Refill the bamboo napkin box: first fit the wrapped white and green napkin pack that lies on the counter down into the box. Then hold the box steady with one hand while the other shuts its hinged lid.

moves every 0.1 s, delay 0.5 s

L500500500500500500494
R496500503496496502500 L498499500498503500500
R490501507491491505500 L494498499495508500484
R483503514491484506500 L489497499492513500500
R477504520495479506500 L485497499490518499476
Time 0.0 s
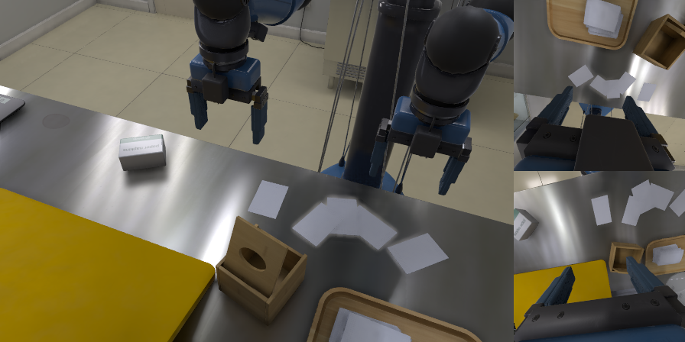C545 R486606381500600500593500462094e515572451 L557613359500600500407500538094e602576421

R474504523498476505500 L483496498488520499500
R474505523500475505500 L482496497488521500489
R474505523502476505500 L482497497488521500500
R475505524502476506500 L482497497487521499490
R475505524502475505500 L482496497487521499500
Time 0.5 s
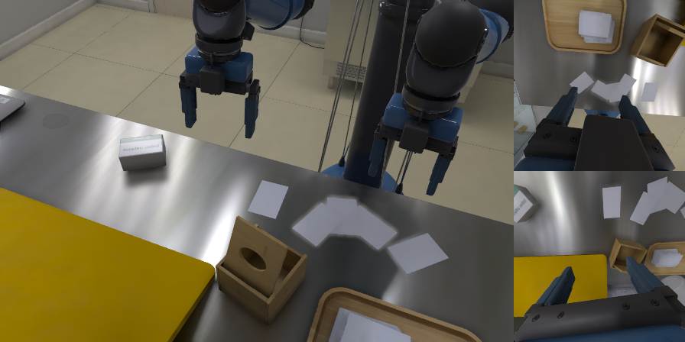C545 R481607385494599489598504480094e515579457 L554613358499600491414504551072e601577423

R475505525504475505500 L482495498488521500490
R474504525504476505500 L482495498488521500500
R475505524504476504500 L481496498487521500491
R475505524504475503500 L481496498487521500500
R475505524505475503500 L481495498488521499492
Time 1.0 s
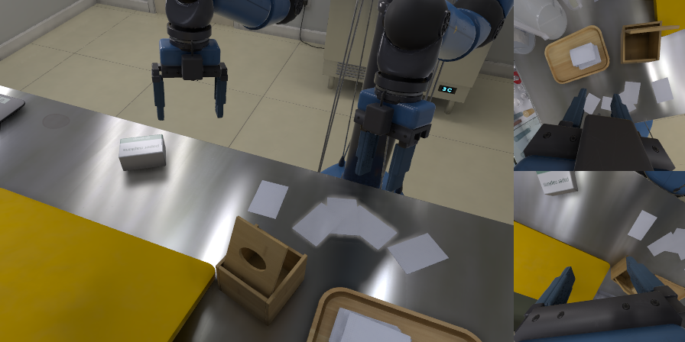C545 R466610398490599486595513527094e511586467 L543611356493595469442521578047e598581430

R475505525505475503500 L481496499488522499500
R475505525505475502500 L481496499488522500493
R475504524505475501500 L481496499488521500500
R475504524505475501500 L480495500487521500496
R476505525505476500500 L480495500487521500500
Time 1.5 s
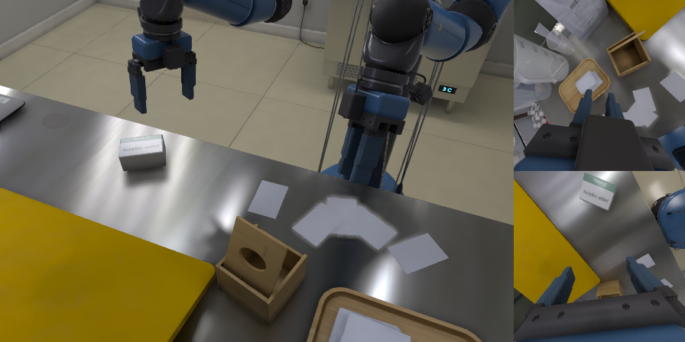C545 R452613412489599488571516569094e505588474 L533608355477586454477541588021e599586435

R476505525505476499500 L481496500488521500500
R476504524504475498500 L482496500488521500500
R477504523504476497500 L482496501489520500493
R481504520504480498500 L485497501491517500500
R486502514502485499500 L489497501493512500500
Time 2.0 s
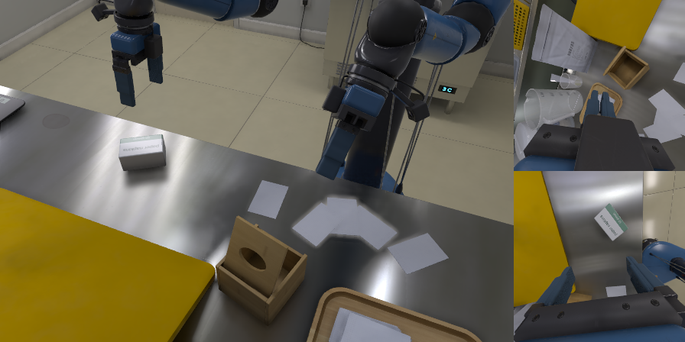C545 R438616425491599493530509595094e499587479 L522606355457574448513562578007e601589438

R493501508500492500500 L494499500496507500500
R498500503500497500500
L501499500
hold
hold
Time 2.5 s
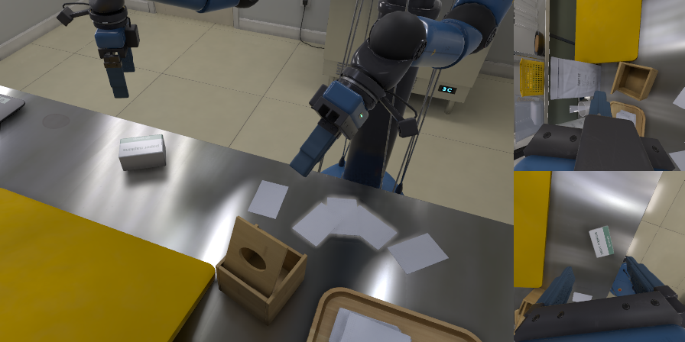C545 R426619438498600498488501599094e490583482 L512604355440564453538575554000e602589437

R500501500 L500502500
R500506500e501508500 L500507501e501508501
R500513501e500515500 L500513501e500515501
R500519500e501520500 L500519500e500520500
R500524500e501522501 L500523499e501522501
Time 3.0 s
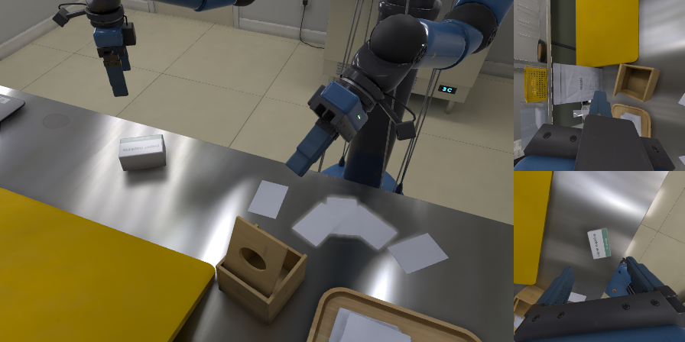C545 R425619439498600498483501598094e489583483 L511604355438563454540576551000e602589437

R500527500e502523501 L500527500e501523501
R500523500e501522500 L500523500e501522501
R501521500e501521500 L501521500e501522501
R501520500e501521500 L501520500e501521500
R500519501e500521500 L500519501e500521500
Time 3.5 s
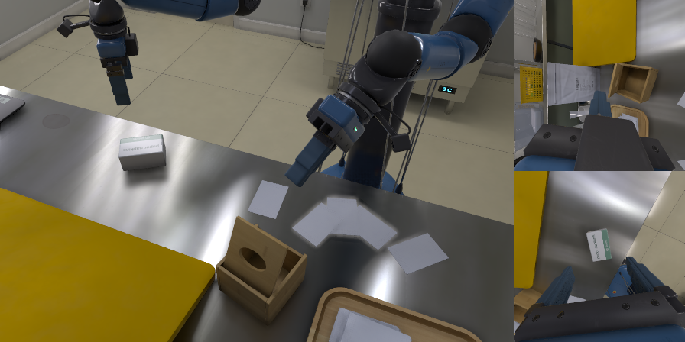C545 R424626439498600498483501599094e489588483 L511611355438563454540576551000e602594437

R500520500e500521500 L500520500e500521500
R500520500e500521500 L500520500e500521500
R500521500e500521500 L500520500e500521500
R500520500e500521500 L500520500e500521501
R500518501e500521500 L500519500e500521500
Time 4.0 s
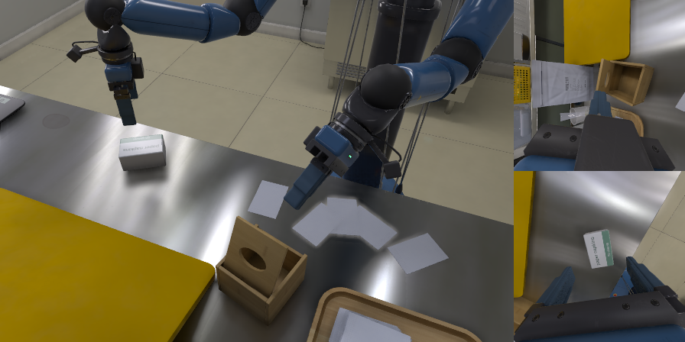C545 R425639439498600498483501599094e489601483 L511624355438563454540576551000e602606437

R500514501e499520500 L500514500e500520500
R500508500e500512500 L501508501e500513500
hold
hold
L500500500
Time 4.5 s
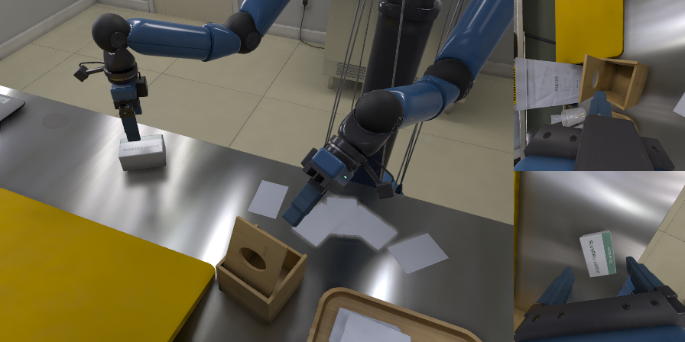C545 R424651439498600498483501599094e489612483 L511636355438563454540576551000e602618437

L500500500
hold
R500503500 L498500497
R501510499501500499500 L493501491
R501517498501499498500 L489501485
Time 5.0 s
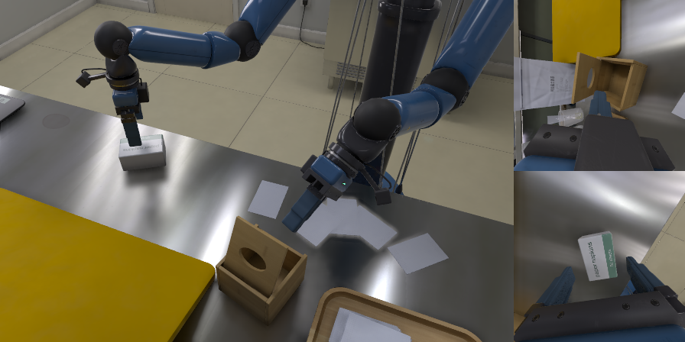C545 R424654439498600498483501599094e489618483 L511639355438563454540576551000e602624437

R500521498501499499500 L486501482
R500523499 L487499483
R500524499500500500500 L490497486
R500521500 L492495489
R501516501 L492494490
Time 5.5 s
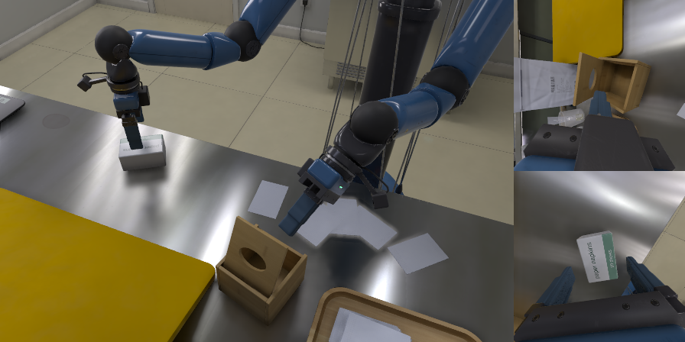C545 R425657439499600499483500598094e489618483 L509639352438563454540576551000e600622435

R501510501500500500462 L492495490
R500504500 L492497490
L494498493
L497499497499500500500
hold
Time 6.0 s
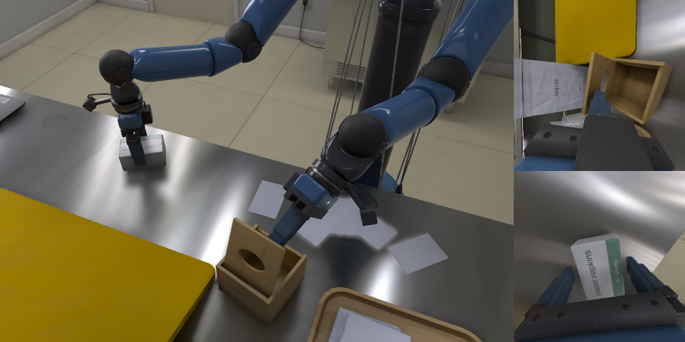C545 R425669438500600500482500598094e490618483 L503638344438563454540576551000e595613429

hold
L501499500
hold
hold
hold
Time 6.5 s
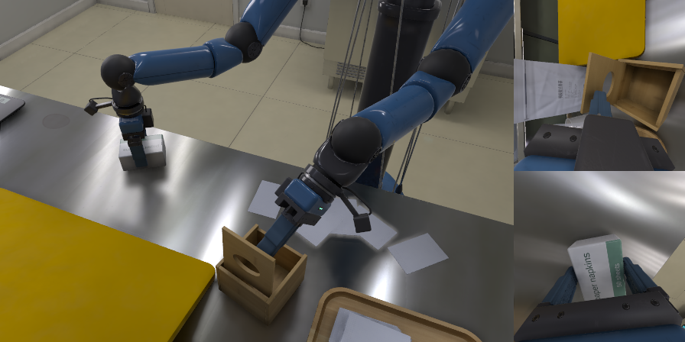C545 R424671438500600500482500598074e490619483 L499637340438563454540577551000e591606425

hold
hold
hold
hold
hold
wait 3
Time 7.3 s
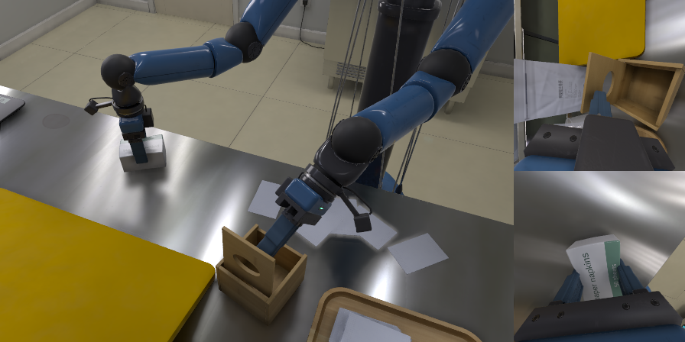C545 R425671438500600500482500598058e490619483 L500637340438563453540577550000e591606425

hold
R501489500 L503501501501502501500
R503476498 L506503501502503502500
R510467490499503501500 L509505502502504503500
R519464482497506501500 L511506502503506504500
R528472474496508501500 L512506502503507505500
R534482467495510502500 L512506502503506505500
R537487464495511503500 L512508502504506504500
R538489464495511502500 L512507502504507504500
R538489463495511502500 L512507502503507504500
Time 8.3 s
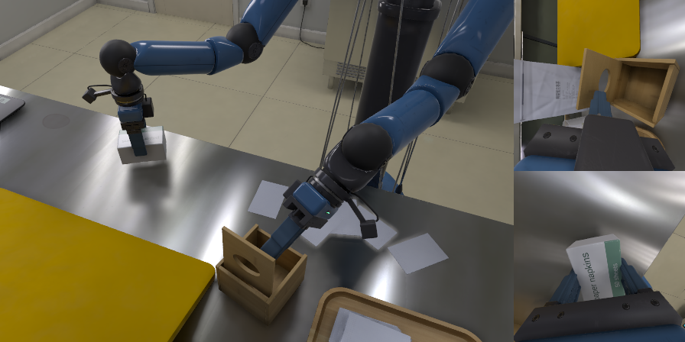C545 R428660435499600499485501599067e491619482 L502639341433562459540577551000e594608425

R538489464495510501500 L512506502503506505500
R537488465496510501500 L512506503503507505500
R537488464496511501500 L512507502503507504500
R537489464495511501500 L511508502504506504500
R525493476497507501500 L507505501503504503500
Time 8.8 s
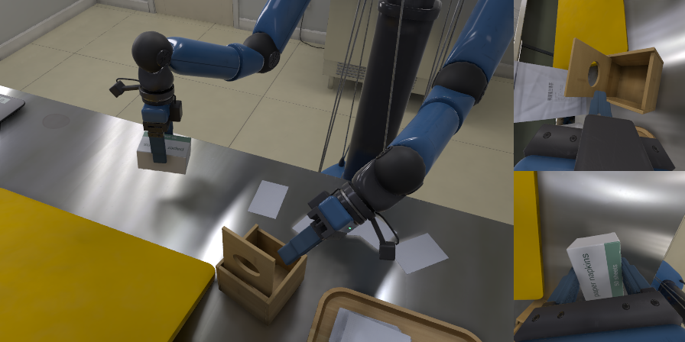C545 R447651416493599490505510599071e501622477 L509643342424558472540577551000e601612423

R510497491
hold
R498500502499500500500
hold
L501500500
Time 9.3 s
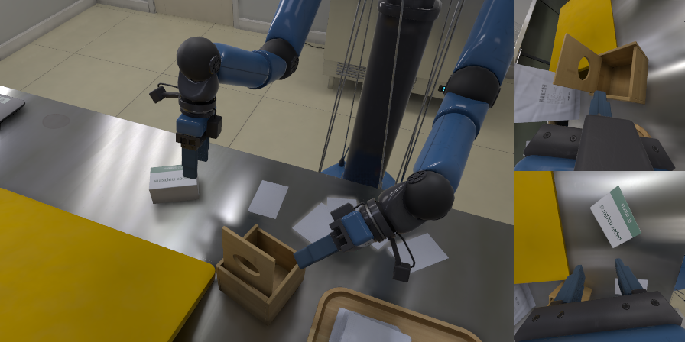C545 R467645397488598484524519595056e511622468 L515647343417553485539577551000e606613420

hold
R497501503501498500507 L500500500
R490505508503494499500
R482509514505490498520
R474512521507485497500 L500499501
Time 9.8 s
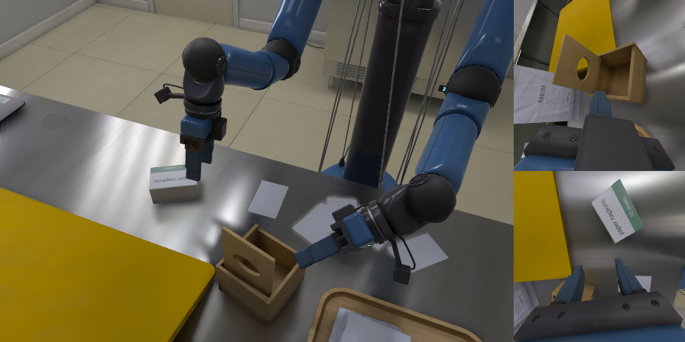C545 R468644396487598483525520595056e512622467 L515647343416553486539577551000e606612419

R471514524508483496523
R471514523508483496500
R476511519506486497505
R483507514504490499500
R490504509503494500500
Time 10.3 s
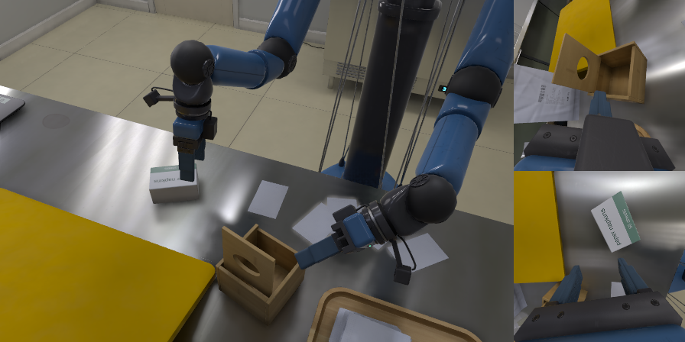C545 R462647400491599488514514598073e509621468 L515647343416553486539577551000e606612419

hold
hold
hold
hold
R499507500500500499500
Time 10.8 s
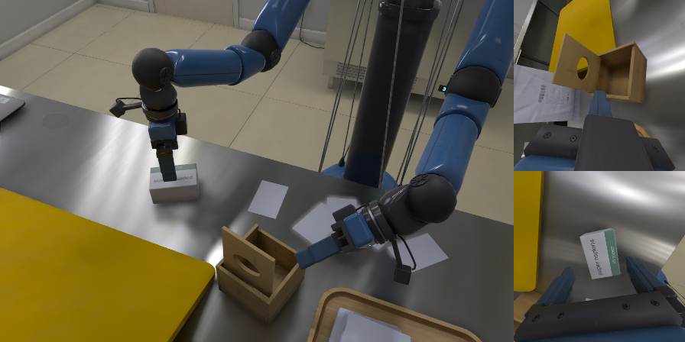C545 R449654411499600498488502599093e501617470 L515647343416553486539577551000e606613419

R499515500501499499500
R499520501
R500522500
R500523500
R500522500500500500500
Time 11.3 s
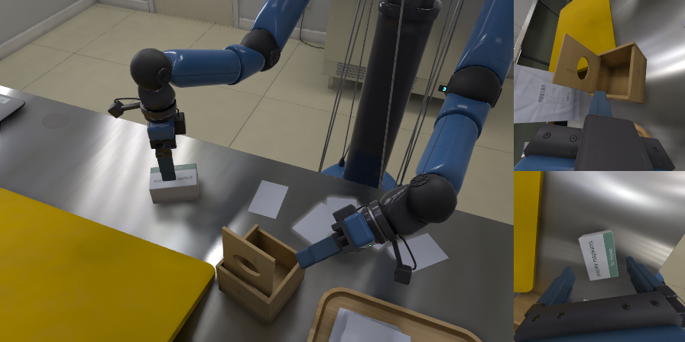C545 R449654411499600499487501599093e500617470 L515647343416553486539577551000e606613419

R500518501
R500513501 L500500500
R500507500
hold
hold
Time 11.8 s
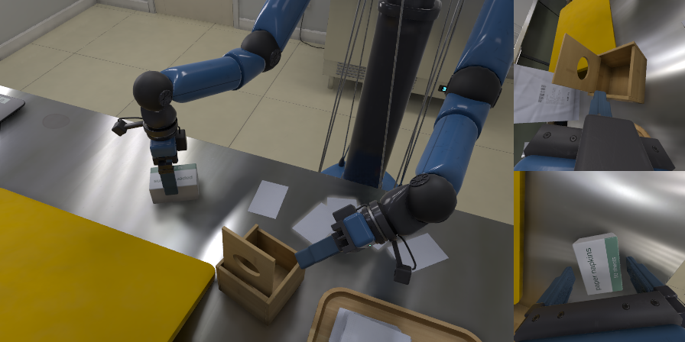C545 R448666411500600500486500599093e500618471 L515647343416553486539577551000e606613419

R501499500500500500463
hold
hold
hold
hold
hold
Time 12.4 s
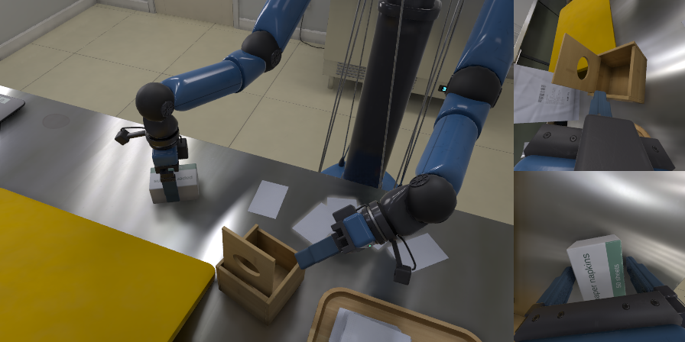C545 R448671411500600500486500599093e501619471 L515647343416553486539577551000e606612419

hold
R500500501500500500497
hold
hold
R500499500
hold
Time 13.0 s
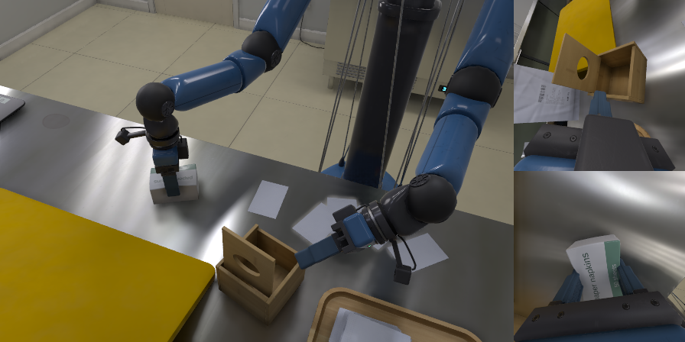C545 R449671411500600500486500599058e501619471 L515647343416553486539577551000e606612419

hold
R500500500
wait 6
R500490500 L501500500
R501479499 L503500501501501501500
R507469495499503500500 L504501501501502501500
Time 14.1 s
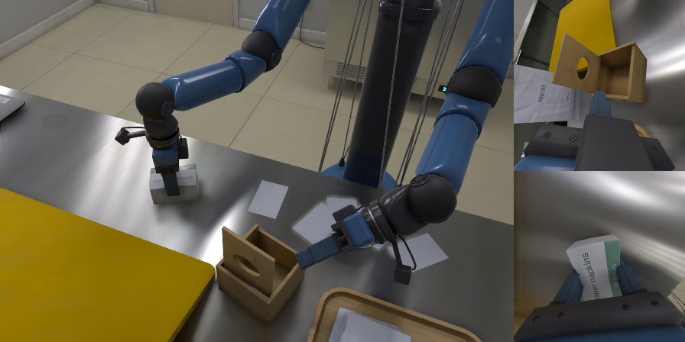C545 R448671411500600500486500599057e501619471 L515647343416553486539577551000e606612419

R514463489498505501500 L504502501501502501500
R523467481496508502500 L503503501501502501500
R530474475495511502500 L503504501501502501500
R534479473495513502500 L502505500
R535481472494513502500 L500505500500501501500
R535483471494513503500 L499505500
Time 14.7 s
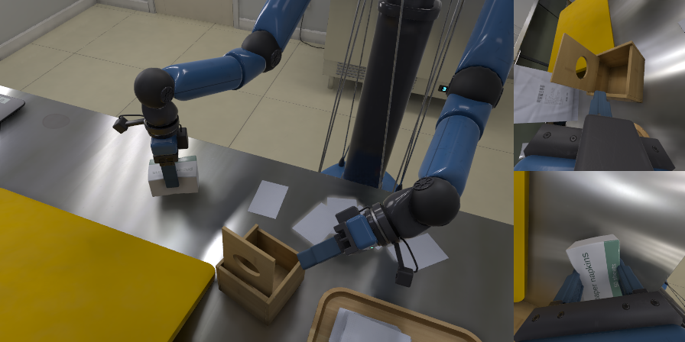C545 R450661409499600499489501599057e501618470 L516648343416552488540576551000e607612419

R535484470494513503500 L500504500
R535485470494513502500 L500504500
R535488469494514502500 L499504500
R534490467494514503500 L499503500
R534492467493513503500 L499503500
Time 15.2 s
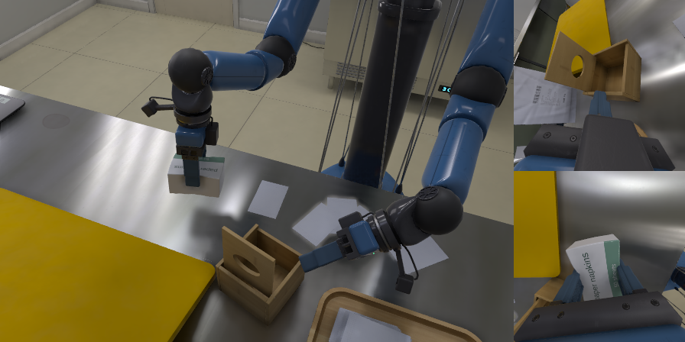C545 R468647395493599489511511599057e509619465 L517650343414551491540577550000e607611418

R533495466493514503500 L500503500
R533497466494514503500 L500502500
R531497468494513503500
R528497472494511503500
R522498479495508502500
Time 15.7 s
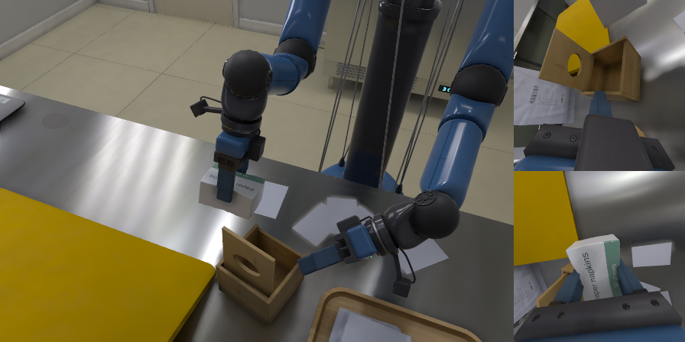C545 R487641377483597481536524590057e520617458 L517653343414551491540577550000e607610417

R514498486497506501500
R506499494
R502499498
R500500500499500500500
hold
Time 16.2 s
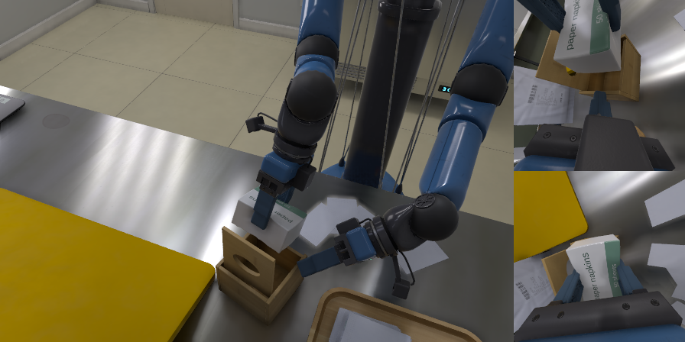C545 R504639360473593476554536576057e531611449 L517653343414551491540577550000e606609416

hold
hold
L500503501
L499506501
L499505501
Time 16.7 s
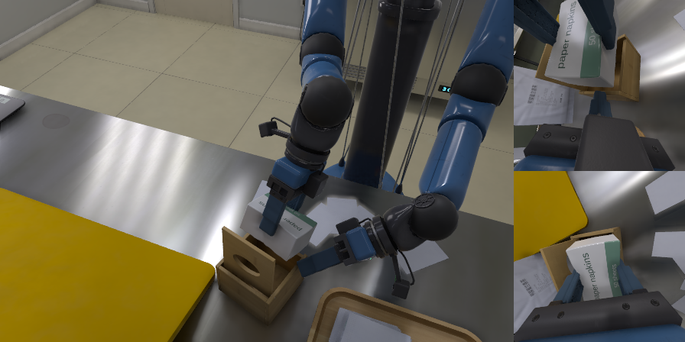C545 R506639357471592475557538573057e533608447 L516653343414551491540577550000e607609416

L500505501
hold
hold
hold
R496502497502501502500
R491504494503502504500
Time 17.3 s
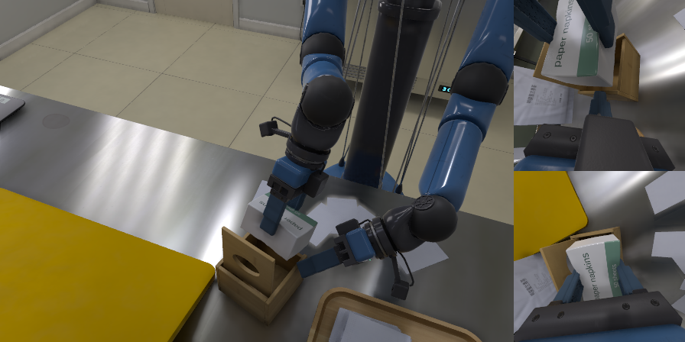C545 R507639357471592475557538573057e533608447 L516654343414550490539577550000e606609416

R490507491504502505500
R490511490504502504500
R493513491502502503500
R495514494
R498514497
R498513499
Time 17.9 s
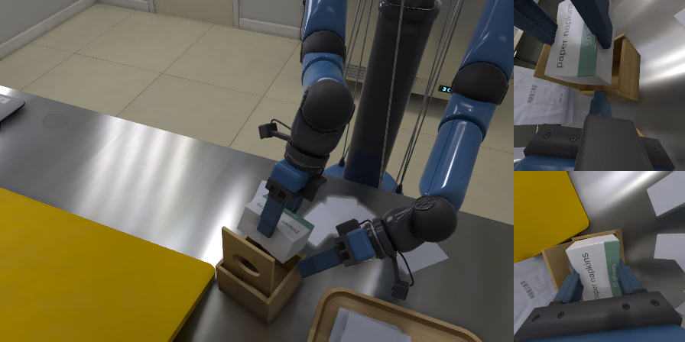C545 R505640356468592477557538573057e533606446 L516654343414550490539577550000e606609416

R501510497
R504507494499499499500
R503506494498498498500
R500507496497498496500
R498507498496498494500
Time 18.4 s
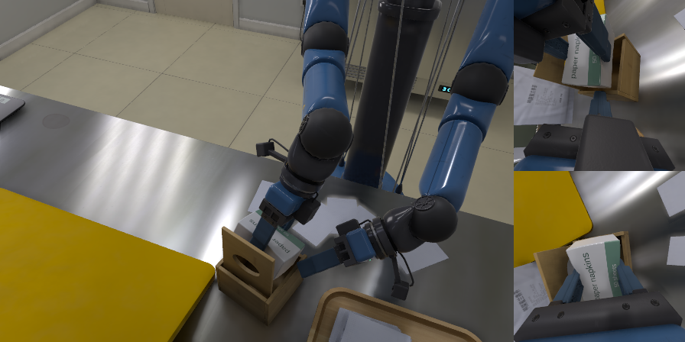C545 R501647352463591482557538573057e533600442 L516654343414550490539577550000e606609416

R497506499495497493500
R494506501495496494500
R493504502496497495500
R497502500
R500501498500500499519
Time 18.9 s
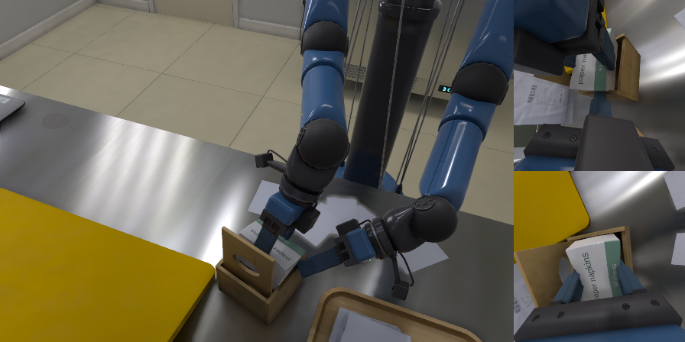C545 R502651350467592479557538573057e532600442 L516654343414550490539577550000e606609416

R501501498500500500500
hold
hold
hold
hold
